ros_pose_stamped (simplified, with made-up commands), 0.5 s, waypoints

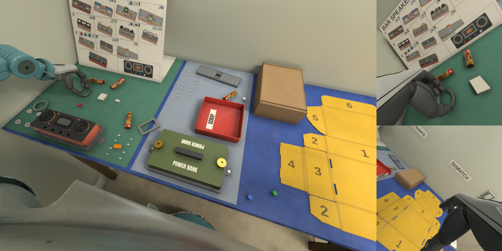R 314 -453 313, 0 0 -100, 100 0 0, 96, tips 15 -12 123, 21 106 124, 4 106 125. L 470 575 20, 0 -4 -100, -96 -27 1, 33, tips 15 -22 125, 24 -69 125, 6 -72 125. Base. Head 18 57. Camera 158 22 470, 52 17 -84, 31 -95 0
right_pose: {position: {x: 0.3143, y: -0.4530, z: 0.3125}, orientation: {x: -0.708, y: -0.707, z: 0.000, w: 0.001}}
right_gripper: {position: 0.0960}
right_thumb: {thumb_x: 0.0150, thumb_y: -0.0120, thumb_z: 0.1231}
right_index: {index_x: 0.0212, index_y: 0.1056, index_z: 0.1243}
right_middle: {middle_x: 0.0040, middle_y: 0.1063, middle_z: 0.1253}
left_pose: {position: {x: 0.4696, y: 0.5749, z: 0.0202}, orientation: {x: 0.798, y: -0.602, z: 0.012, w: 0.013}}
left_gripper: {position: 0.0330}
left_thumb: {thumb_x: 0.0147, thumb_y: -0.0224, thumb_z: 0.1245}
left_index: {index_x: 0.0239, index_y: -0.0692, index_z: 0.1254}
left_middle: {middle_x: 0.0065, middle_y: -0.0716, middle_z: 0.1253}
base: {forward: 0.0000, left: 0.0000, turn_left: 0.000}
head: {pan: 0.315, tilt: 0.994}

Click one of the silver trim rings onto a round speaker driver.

right_pose: {position: {x: 0.3144, y: -0.4529, z: 0.3126}, orientation: {x: -0.708, y: -0.707, z: 0.000, w: 0.001}}
left_pose: {position: {x: 0.4700, y: 0.5752, z: 0.0257}, orientation: {x: 0.798, y: -0.602, z: 0.012, w: 0.014}}
left_gripper: {position: 0.0184}
left_thumb: {thumb_x: 0.0171, thumb_y: -0.0423, thumb_z: 0.1195}
left_index: {index_x: 0.0228, index_y: -0.0613, index_z: 0.1236}
left_middle: {middle_x: 0.0061, middle_y: -0.0627, middle_z: 0.1223}
